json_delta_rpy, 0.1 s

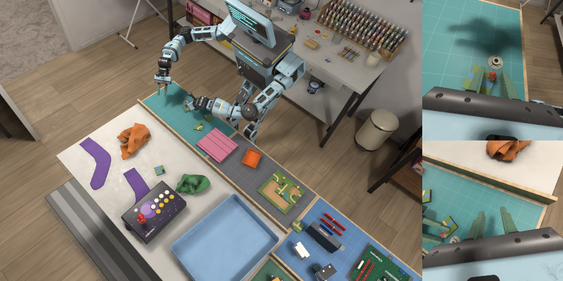R 610 -316 104, 51 41 -75, 63 -77 0, 33. L 484 -184 26, -3 -72 -69, -100 3 1, 34. Base. Camera 1370 892 1624, -41 -39 -83, -74 67 5

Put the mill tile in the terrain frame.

{"left": {"position": {"x": 0.3, "y": 0.3, "z": 0.0}, "grip": 0.00}}
